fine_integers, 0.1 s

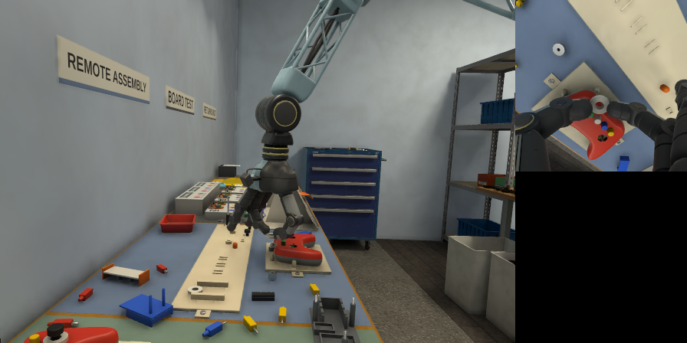R 543 -381 870, 2 -3 -100, 50 -87 3, 17, tips 0 -23 158, 30 105 172, 0 17 160, -30 107 171. Camera 775 347 1103, -26 -96 -11, -97 26 3
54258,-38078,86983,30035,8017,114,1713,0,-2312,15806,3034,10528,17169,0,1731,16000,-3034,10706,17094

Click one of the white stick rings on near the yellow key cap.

50236,-40943,87536,30574,5866,25,237,0,-1787,15545,3034,10152,17386,0,992,15639,-3034,10838,17034
